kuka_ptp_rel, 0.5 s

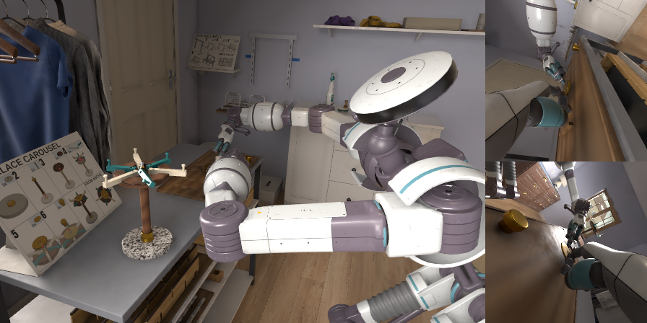R joints 105 84 -77 62 152 -82 -129, 667 -716 849, 51 24 -83, -1 96 27, 0, tips 44 96 117, 40 134 150, 7 49 80. L joints 115 -3 -91 92 29 -42 14, 675 -460 852, 63 -25 -73, 9 96 -25, 0, tips 45 -96 117, 40 -134 151, 7 -49 81. Torso joints 289. Base. Camera 538 864 1469, 0 -93 -37, -100 -1 4

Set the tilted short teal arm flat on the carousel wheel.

R: PTP_REL {A1 5.71, A2 -5.84, A3 -4.38, A4 -9.42, A5 -0.73, A6 -3.55, A7 -0.81}
R: SET_index({index_x 0.2, index_y 0.9, index_z -0.2})
L: PTP_REL {A1 1.71, A2 -1.04, A3 -0.87, A4 -5.74, A5 3.54, A6 4.57, A7 -2.38}
L: SET_index({index_x -0.3, index_y -2.0, index_z -1.8})
